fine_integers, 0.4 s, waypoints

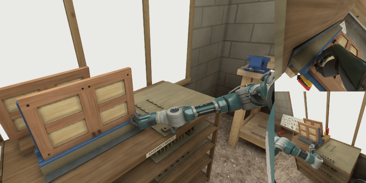R 600 -258 86, 94 -35 -6, 32 90 -29, 5, tips 15 37 124, 23 58 125, 6 56 125, -10 42 56, -22 41 51. Base. Camera 174 297 567, 53 -73 -43, -83 -55 -8
60039,-25800,8624,472,16491,-5016,481,1473,3735,12404,2346,5792,12527,628,5640,12469,-1046,4227,5598,-2198,4147,5119,0,0,0

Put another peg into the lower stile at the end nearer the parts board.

60685,-25989,8651,477,16490,-5015,0,1671,5044,11977,2211,5040,12250,599,5079,12211,-1068,4252,5569,-2127,4064,5183,15,-5,-1
